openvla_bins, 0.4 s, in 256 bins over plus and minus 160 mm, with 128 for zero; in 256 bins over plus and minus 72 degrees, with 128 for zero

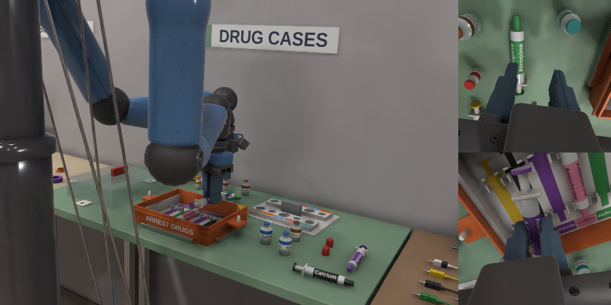R -43 113 1122, -4 97 24, -70 -20 69, 17. L -24 69 1310, -4 97 23, -60 16 -78, 38. Base. Camera 449, 5 -97 -23

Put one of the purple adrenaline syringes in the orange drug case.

100 147 134 129 106 122 29 134 128 142 129 114 125 103 128 128 128
